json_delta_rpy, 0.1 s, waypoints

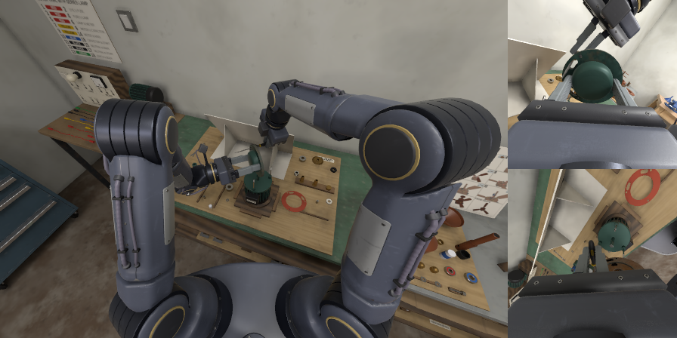R 533 -48 331, 27 13 -96, -90 -34 -29, 11. L 460 7 309, 35 -94 -1, -86 -33 39, 75. Base. Head 0 52. Camera 48 1 793, 62 0 -79, 0 -100 0

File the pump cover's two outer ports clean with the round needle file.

{"right": {"position": {"x": 12.1, "y": -28.6, "z": -0.9}, "rotation": {"roll": 0.4, "pitch": 0.3, "yaw": -1.2}, "grip": 0.00}, "left": {"position": {"x": -0.3, "y": -0.9, "z": 0.7}, "rotation": {"roll": -0.2, "pitch": -0.1, "yaw": -0.2}, "grip": 0.59}, "head": {"pan": -0.4, "tilt": -0.5}}
